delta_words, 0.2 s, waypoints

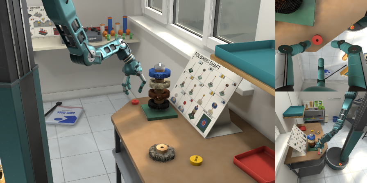R -30 664 1531, 0 100 -1, -99 0 14, 61, tips 0 -39 153, 33 19 153, -33 19 152. Base. Camera 749, 0 40 91, 100 0 0

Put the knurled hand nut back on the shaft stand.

R right 14 down 32 away 1 cw 2 open 1t500500500i501500501m500500501 B500500500
